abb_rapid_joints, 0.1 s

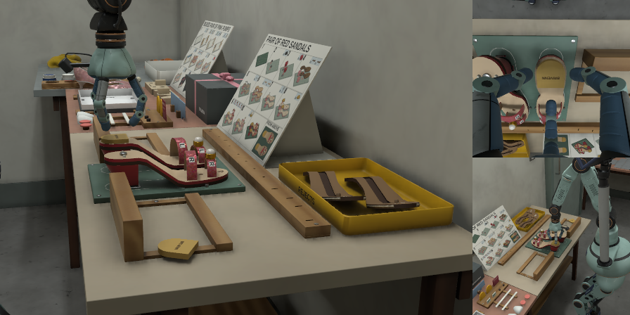R joints -11 14 138 -4 21 -45, 299 63 118, 0 0 -100, 50 87 0, 59, tips 0 -38 146, 33 19 147, -33 19 147. Torso joints 280. Base. Camera 192 -1171 377, 28 92 -27, 96 -28 1
MoveAbsJ [-11.2,14.2,137.9,-3.9,20.5,-45.3], vmax, fine, tool0;
g_MoveTo 59.4;
Set_thumb [0.0,-37.7,146.4];
Set_index [32.8,18.8,146.7];
Set_middle [-32.7,18.8,146.7];
Set_torso [280.4];
Set_base [0.0,0.0,0.0];

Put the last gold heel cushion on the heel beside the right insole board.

MoveAbsJ [-9.4,14.1,138.0,-3.2,20.5,-47.2], vmax, fine, tool0;
g_MoveTo 60.3;
Set_thumb [0.0,-37.8,146.3];
Set_index [33.0,18.8,146.7];
Set_middle [-33.1,19.1,146.0];
Set_base [0.1,0.1,0.0];
